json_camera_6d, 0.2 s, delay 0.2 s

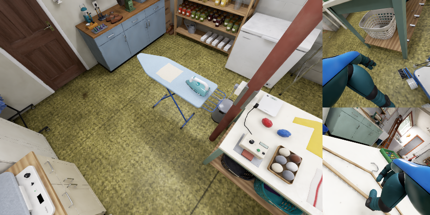R 1814 469 885, 3 65 76, -26 74 -62, 14, tips 18 26 106, 17 68 108, 6 44 74. L 2344 771 809, 31 30 90, 89 -43 -16, 96, tips 15 12 123, 21 -106 124, 4 -106 125. Base. Camera 2067, -7 -51 -86
{"right": {"position": [1.814, 0.469, 0.885], "rotation": [0.966, 0.174, -0.192, -0.256, 0.742, -0.620], "gripper": 0.014, "thumb": [0.018, 0.026, 0.106], "index": [0.017, 0.068, 0.108], "middle": [0.006, 0.044, 0.074]}, "left": {"position": [2.344, 0.771, 0.809], "rotation": [-0.342, -0.847, 0.406, 0.886, -0.435, -0.161], "gripper": 0.096, "thumb": [0.015, 0.012, 0.123], "index": [0.021, -0.106, 0.124], "middle": [0.004, -0.106, 0.125]}, "base": [0.000, 0.000, 0.000]}

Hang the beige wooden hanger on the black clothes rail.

{"right": {"position": [1.817, 0.504, 0.924], "rotation": [0.966, 0.176, -0.189, -0.257, 0.742, -0.619], "gripper": 0.015, "thumb": [0.018, 0.026, 0.106], "index": [0.017, 0.068, 0.108], "middle": [0.006, 0.044, 0.074]}, "left": {"position": [2.344, 0.772, 0.809], "rotation": [-0.342, -0.848, 0.405, 0.886, -0.435, -0.162], "gripper": 0.096, "thumb": [0.015, 0.012, 0.123], "index": [0.021, -0.106, 0.124], "middle": [0.004, -0.106, 0.125]}, "base": [0.000, 0.000, 0.000]}
